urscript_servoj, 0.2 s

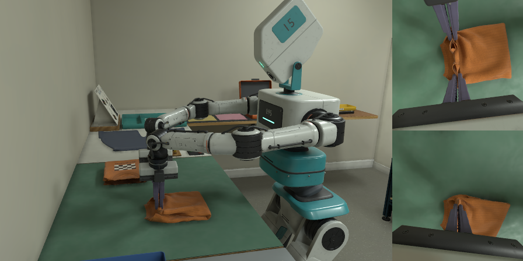R joints 86 14 -91 58 -85 80 -44, 581 -58 859, 0 15 -99, -100 3 1, 4. L joints 88 13 -94 55 98 -80 -51, 589 70 860, -1 -16 -99, -100 3 1, 5. Torso joints 331. Base. Camera 709 1150 1416, -22 -94 -25, -97 23 1
servoj([1.5077, 0.2374, -1.5968, 1.0180, -1.4905, 1.3972, -0.7744]) # right
rq_move(248) # right
servoj([1.5341, 0.2353, -1.6476, 0.9623, 1.7172, -1.3876, -0.8926]) # left
rq_move(246) # left
set_torso([0.331])
set_base([0.000, 0.000, 0.0000])

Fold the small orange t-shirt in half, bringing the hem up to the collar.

servoj([1.4915, 0.2295, -1.6019, 0.9983, -1.4998, 1.3797, -0.7857]) # right
rq_move(255) # right
servoj([1.5163, 0.2287, -1.6488, 0.9452, 1.7055, -1.3721, -0.9029]) # left
rq_move(255) # left
set_base([0.000, 0.000, 0.0002])
